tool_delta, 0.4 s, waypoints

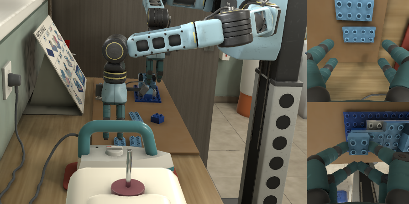R 27 418 1527, 0 100 1, -7 -1 100, 25, tips 19 -19 130, 19 21 131, -19 5 125, -19 -5 125. L -83 449 1114, -1 100 0, 11 0 -99, 76, tips 19 46 131, 19 -46 131, -19 -46 131, -19 46 131. Base. Camera 506, 2 31 95, 100 -6 0

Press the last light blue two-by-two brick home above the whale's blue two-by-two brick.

R500499501501500500485t499526488i500459476m500479486r500521487 L500500500500500500507t500506501i500494501m500494501r500507501 B500500500
